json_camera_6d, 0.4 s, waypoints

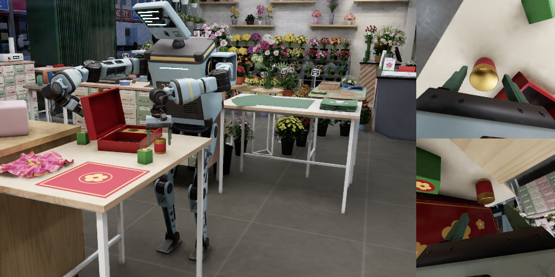R -614 -112 2040, 56 54 63, -63 -21 75, 79. L -220 18 1833, -1 97 26, -99 3 -14, 79. Base. Camera 525, 2 -97 -25
{"right": {"position": [-0.614, -0.112, 2.040], "rotation": [-0.533, 0.816, -0.222, -0.630, -0.209, 0.748], "gripper": 0.079}, "left": {"position": [-0.220, 0.018, 1.833], "rotation": [0.142, 0.258, -0.956, -0.990, 0.028, -0.140], "gripper": 0.079}, "base": [0.000, 0.000, 0.000]}

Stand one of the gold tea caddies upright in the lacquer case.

{"right": {"position": [-0.614, -0.112, 2.040], "rotation": [-0.533, 0.816, -0.222, -0.630, -0.209, 0.748], "gripper": 0.079}, "left": {"position": [-0.220, 0.018, 1.833], "rotation": [0.142, 0.253, -0.957, -0.990, 0.034, -0.138], "gripper": 0.049}, "base": [0.000, 0.000, 0.000]}
